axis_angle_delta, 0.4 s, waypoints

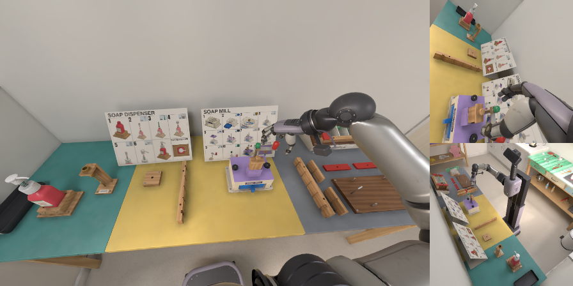R 396 -269 348, 5 -1 -100, 79 61 3, 60, tips 13 3 105, 20 76 106, 5 75 105, -9 34 55. Base. Head -12 46. Camera 129 -19 683, 68 -14 -72, -20 -98 0

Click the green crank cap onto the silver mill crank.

done
